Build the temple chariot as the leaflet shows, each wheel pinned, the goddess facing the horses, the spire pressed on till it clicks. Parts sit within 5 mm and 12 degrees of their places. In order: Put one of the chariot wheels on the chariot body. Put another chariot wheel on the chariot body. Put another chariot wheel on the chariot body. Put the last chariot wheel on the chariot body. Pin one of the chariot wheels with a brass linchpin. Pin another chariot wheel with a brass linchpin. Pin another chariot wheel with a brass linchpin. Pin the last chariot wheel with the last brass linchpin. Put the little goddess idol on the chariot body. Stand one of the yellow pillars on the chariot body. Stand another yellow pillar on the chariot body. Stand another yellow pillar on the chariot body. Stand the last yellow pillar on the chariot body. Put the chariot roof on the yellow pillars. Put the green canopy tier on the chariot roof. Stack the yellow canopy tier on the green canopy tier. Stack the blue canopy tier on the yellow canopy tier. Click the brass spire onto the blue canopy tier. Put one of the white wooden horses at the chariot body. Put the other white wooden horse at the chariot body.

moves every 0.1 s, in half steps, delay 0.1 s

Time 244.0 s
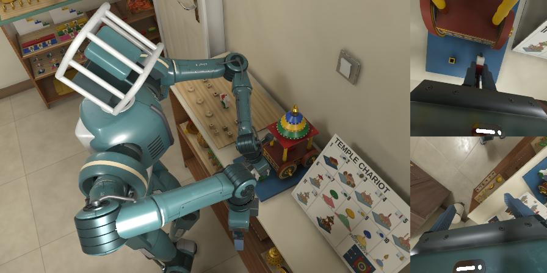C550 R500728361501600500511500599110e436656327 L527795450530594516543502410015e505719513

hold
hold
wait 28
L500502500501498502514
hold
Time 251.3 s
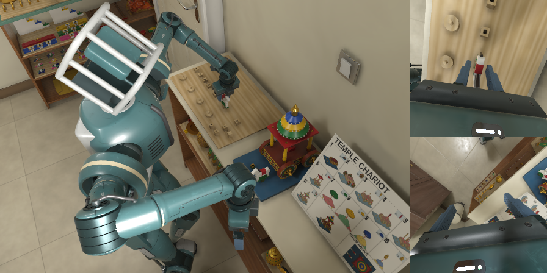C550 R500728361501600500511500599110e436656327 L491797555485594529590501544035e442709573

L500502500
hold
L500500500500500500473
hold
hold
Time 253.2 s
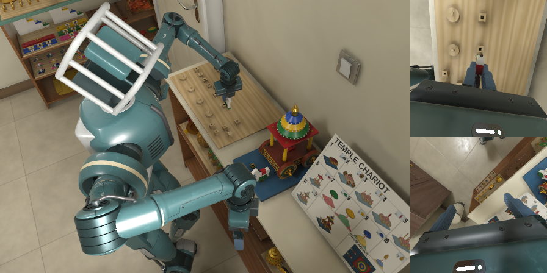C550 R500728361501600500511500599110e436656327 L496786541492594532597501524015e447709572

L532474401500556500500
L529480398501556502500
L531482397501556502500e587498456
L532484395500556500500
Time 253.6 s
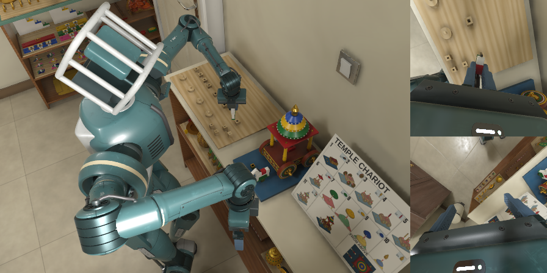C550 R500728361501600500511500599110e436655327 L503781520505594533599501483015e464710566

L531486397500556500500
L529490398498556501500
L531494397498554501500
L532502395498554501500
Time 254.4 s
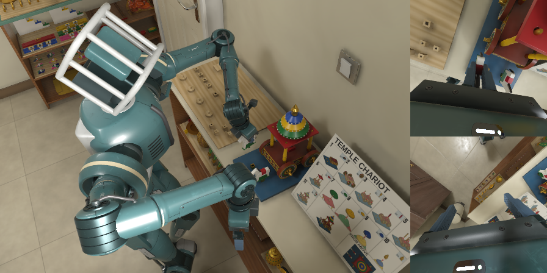C550 R500728361501600500511500599110e436656327 L516780475526594520555503416015e495711538

L509540466498512501500
L505530482
L502518491
hold
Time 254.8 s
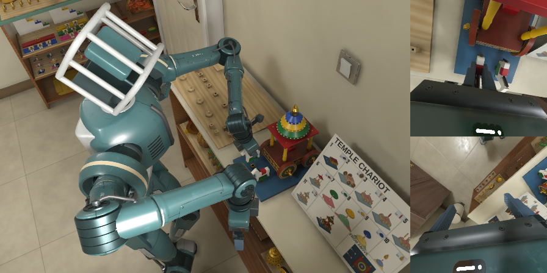C550 R500728361501600500511500599110e436656327 L519787466528595516543502410015e499715530

L500502500
hold
L500500500
L500500500
L500504500502500499500
L500508500503500497500
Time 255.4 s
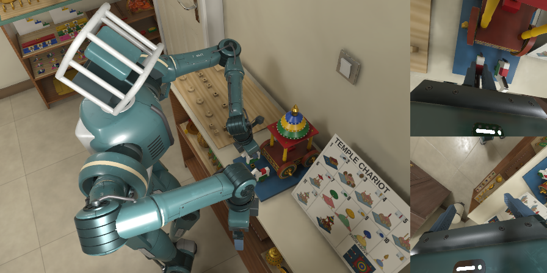C550 R500728361501600500511500599110e436656327 L519788466529595516544502410015e499716530

L500510500503500495500
L500512500
L500512500501500498500
L500510500
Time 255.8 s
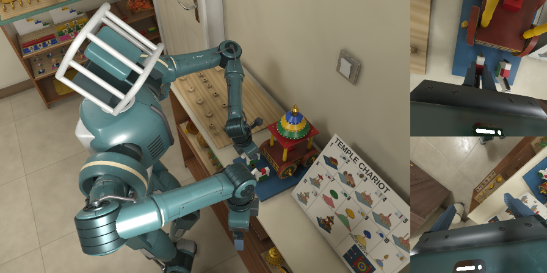C550 R500728361501600500511500599110e436656327 L519790466531594517544502410015e500717529

L500510500
L500512500
L500500500
hold
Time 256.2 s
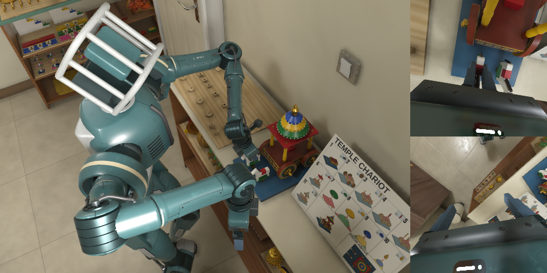C550 R500728361501600500511500599110e436656327 L519792466532593518544502410015e500718528

hold
hold
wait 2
L500496500
L500492500
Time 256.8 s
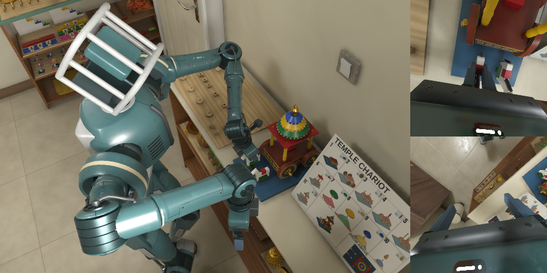C550 R500728361501600500511500599110e436656327 L519792466532593518544502410015e500718528

L500490500
L500492500
hold
hold
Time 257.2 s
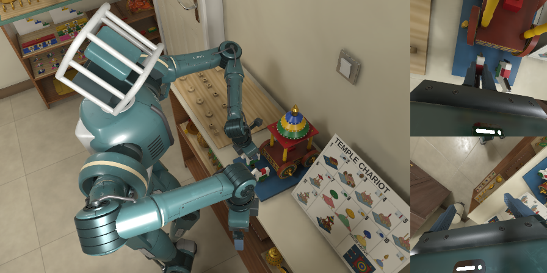C550 R500728361501600500511500599110e436656327 L519790466531593518544502410015e500717528

hold
L499502498
L499506498
L499510498
L500510500
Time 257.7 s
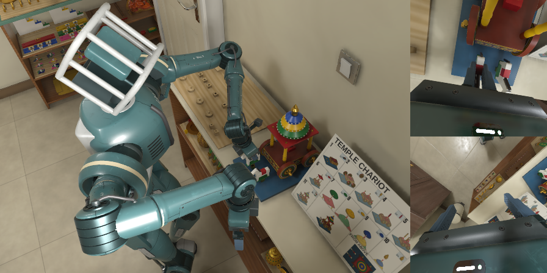C550 R500728361501600500511500599110e436656327 L519791466532593518544502410015e500717528

L500510500
L500510500
L500500500
hold
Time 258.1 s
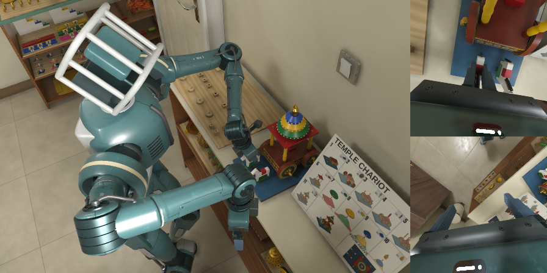C550 R500728361501600500511500599110e436656327 L519792465531593518544502410015e500718528

hold
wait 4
L500502500
L500506500
L501508502
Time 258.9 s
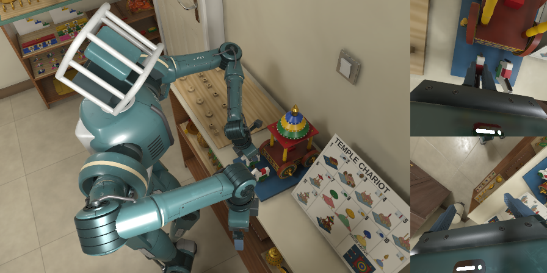C550 R500728361501600500511500599110e436656327 L519792465532593518544502410015e500718528

L502506501
hold
L502506501
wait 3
L501506502
hold
L501506504
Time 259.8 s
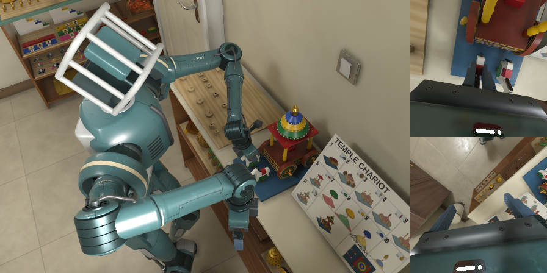C550 R500728361501600500511500599110e436656327 L519793465531593518543502410015e500718528

L503502503
L502502501
L502504501499500498500
L502506499
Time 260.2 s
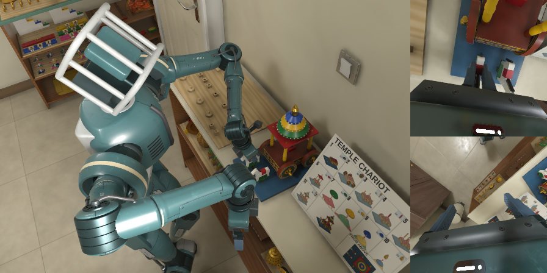C550 R500728361501600500511500599110e436656327 L519794466531593517543502410015e500719528

L502506499498500501500
L502506499
L500506500
L500506500500500500500
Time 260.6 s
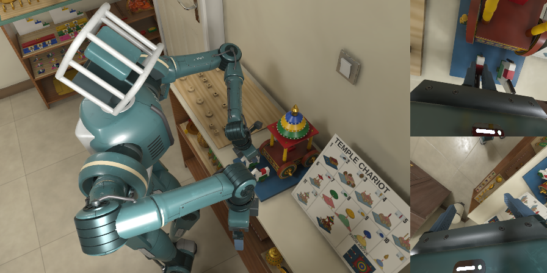C550 R500728361501600500511500599110e436656327 L519795466531594516543501410015e499719528

L500506500501500502500
L500506500
L498508499
hold
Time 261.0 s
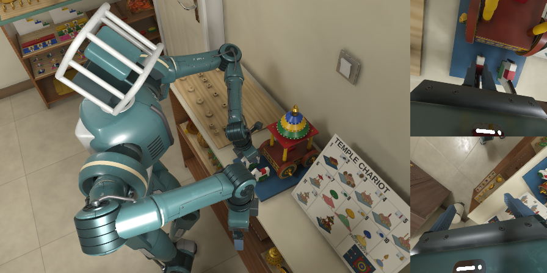C550 R500728361501600500511500599110e436656327 L519795466530594516544502410015e500720528

L498510501
hold
L498508501501500502500
hold
L499506502501500502500
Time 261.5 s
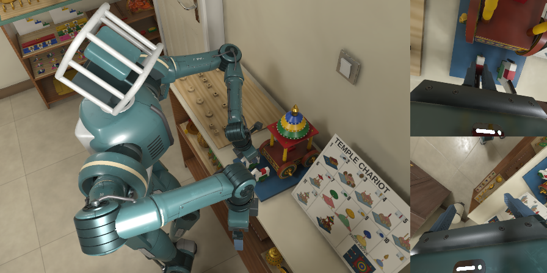C550 R500728361501600500511500599110e436656327 L519795466530594517543502410015e500720528

L500500500500500500500
hold
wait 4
L500498500
hold
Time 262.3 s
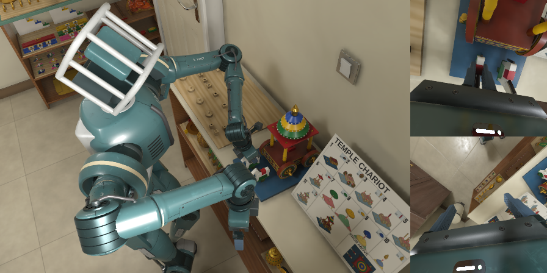C550 R500728361501600500511500599110e436656327 L519795466530594517543502410015e500720528

hold
hold
L500500500500500500514
hold
hold
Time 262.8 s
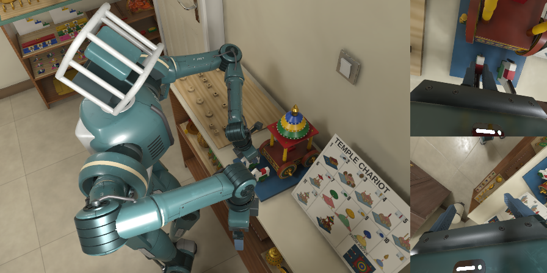C550 R500728361501600500511500599110e436656327 L519795466530594517543502410021e500720528

hold
L498488499
L490468495
L485452492
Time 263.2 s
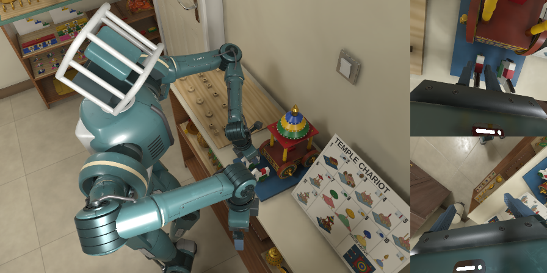C550 R500728361501600500511500599110e436656327 L518793465530594517543502410029e500719528

L480444489
L482448495
L486460502501500502500
L490468522497500505500
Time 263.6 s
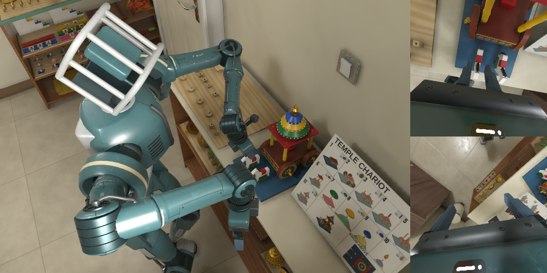C550 R500728361501600500511500599110e436656327 L514782464530594517544502410029e500714528

L489468549495500510500
L487472579492500515500
L488478601489500520500
L487484612488500522540
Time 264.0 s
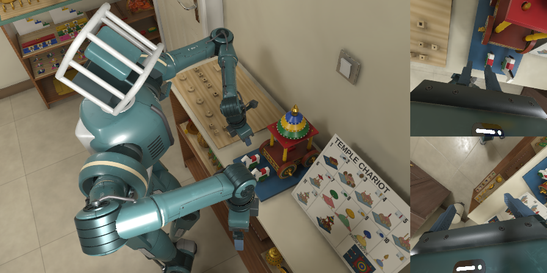C550 R500728361501600500511500599110e436656327 L512776476521597512543502410029e494710540

L488488616486500523540
L488494612487500520540
L489498607490500517540
L490500588493500512540
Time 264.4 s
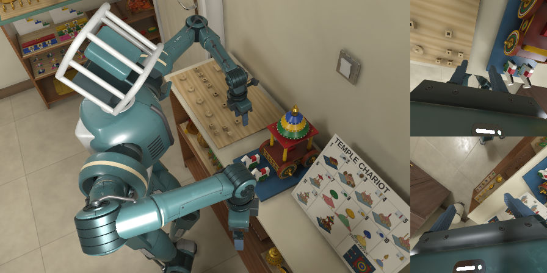C550 R500728361501600500511500599110e436656327 L509774501505600502544500410053e470708563

L494500566498500507532
L496502545
L500502527
L499500513500500500500
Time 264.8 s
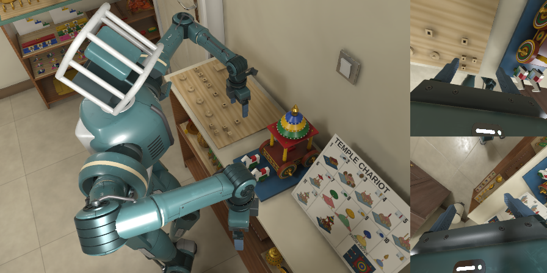C550 R500728361501600500511500599110e436656327 L507774514500600500544500410089e457708569

L499500504
hold
hold
hold
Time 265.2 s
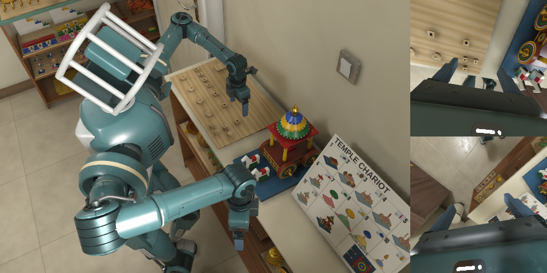C550 R500728361501600500511500599110e436656327 L507774515500600500543500410090e455708570

hold
hold
hold
hold
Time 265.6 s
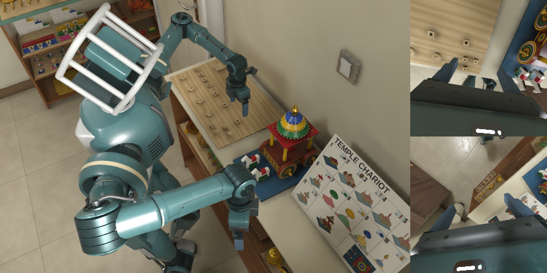C550 R500728361501600500511500599110e436656327 L507774515500600500543500410090e456708570

hold
hold
hold
hold
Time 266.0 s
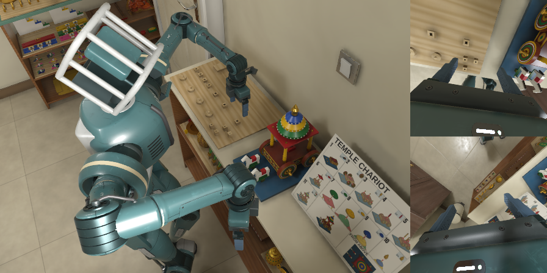C550 R500728361501600500511500599110e436656327 L507774515500600500543500410090e456708570

done
